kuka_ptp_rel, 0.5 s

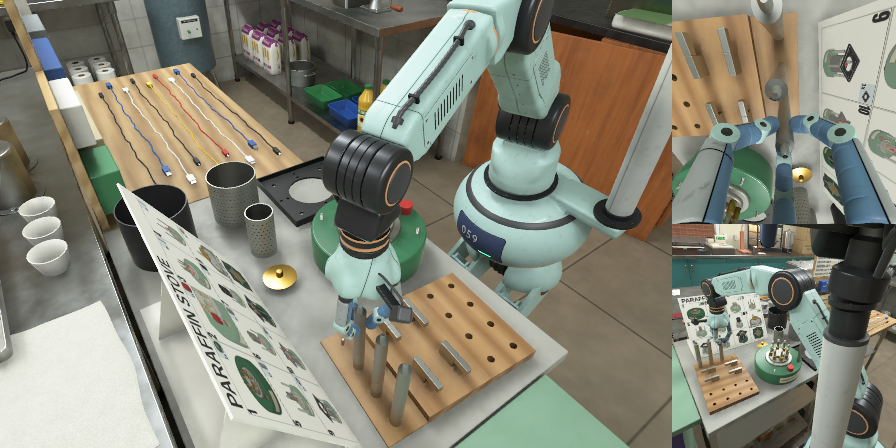R joints -18 31 71 -3 69 57, 545 177 126, -1 0 -100, 78 -62 0, 13, tips 0 -14 146, 13 8 146, -12 7 146. Torso joints 216. Base. Camera 789 478 627, -43 -64 -64, -83 56 0

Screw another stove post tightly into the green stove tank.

PTP_REL {A1 2.71, A2 -6.06, A3 1.74, A4 0.44, A5 4.06, A6 -22.60}
GRIP(0.1)
SET_thumb({thumb_x 0.0, thumb_y 3.3, thumb_z -2.2})
SET_index({index_x -4.1, index_y -2.1, index_z -3.0})
SET_middle({middle_x 4.1, middle_y -2.1, middle_z -3.1})
